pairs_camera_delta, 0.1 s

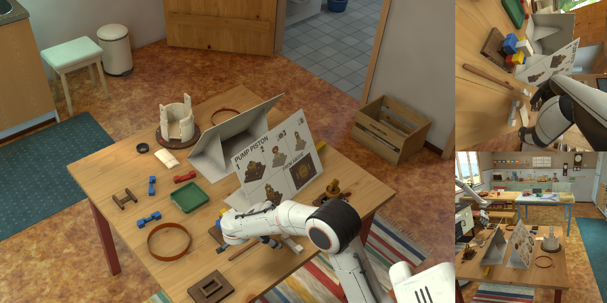R 166 290 1674, 67 52 53, -10 -64 76, 42, tips 21 23 177, 21 111 178, 9 62 106, -14 57 93, -31 55 85. Base. Camera 1464, 0 -74 -68

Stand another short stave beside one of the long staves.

position x=+56 y=-14 z=+36 rotation rx=+0.7 ry=+8.1 rz=-0.1 grip=-1 index index_x=+0 index_y=+0 index_z=+0 middle middle_x=+0 middle_y=+0 middle_z=+0 ring ring_x=+0 ring_y=+0 ring_z=+0 little little_x=+0 little_y=+0 little_z=+0 | base forward=+0 left=+0 turn_left=+0.0
